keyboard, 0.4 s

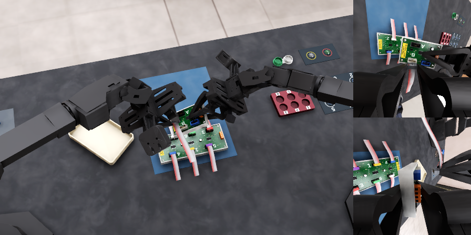R 79 802 425, -75 64 -15, -63 -77 -12, 16. L 26 771 390, 53 84 10, 79 -54 29, 16. Camera 959, 4 89 46, 100 -4 0

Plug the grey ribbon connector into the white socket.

R> x4 L> d11 f6 s1 i4 e7 x4
